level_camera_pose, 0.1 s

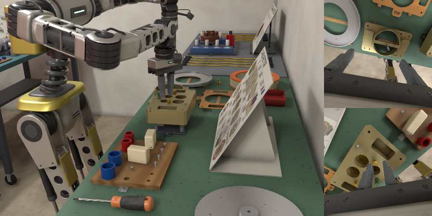R 1 386 1153, 0 100 0, -78 0 -63, 24. L 26 317 1524, 0 100 0, -22 0 -98, 110. Base. Camera 529, -1 36 93, 100 4 0
R500596538500600500422500437024 L507579631500600500478500402110 B500500500

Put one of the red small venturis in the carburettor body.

R491597531500600500422500437030
